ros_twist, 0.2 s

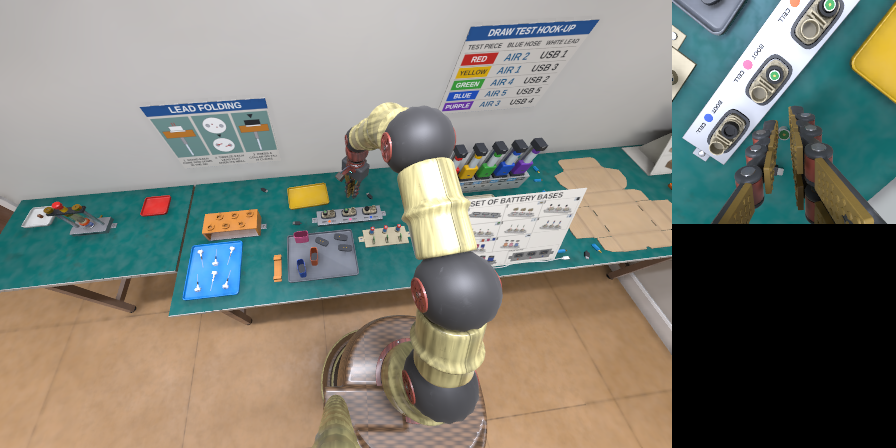R 679 131 110, 1 1 -100, 66 76 1, 10. Base. Camera 48 194 930, 51 0 -86, 1 -100 0

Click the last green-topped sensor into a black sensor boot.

twist: {linear: {x: -0.093, y: -0.176, z: -0.017}, angular: {x: 0.03, y: 0.01, z: -0.88}}
gripper: {position: 0.000}
cmd_vel: {linear: {x: 0.000, y: 0.000}, angular: {z: 0.00}}
